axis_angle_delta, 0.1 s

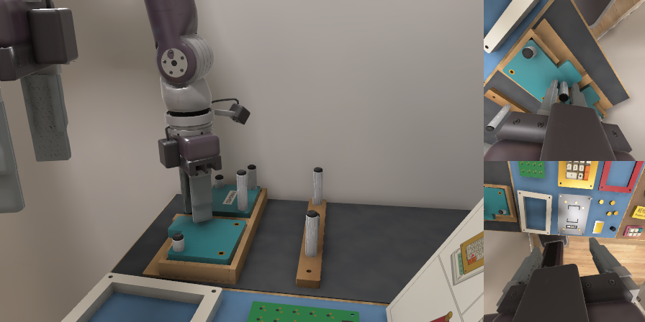R 306 -214 1087, 0 0 -100, 0 -100 0, 94. L 412 81 906, 1 0 -100, -41 91 0, 27. Camera 456 -548 1203, 4 94 -34, 100 -5 -3

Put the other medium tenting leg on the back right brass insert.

right position: 0.0 0.0 0.0; rotation: -0.32 -0.95 -0.08 0.1
left position: 0.1 0.1 1.9; rotation: -0.05 -0.02 1.00 8.0
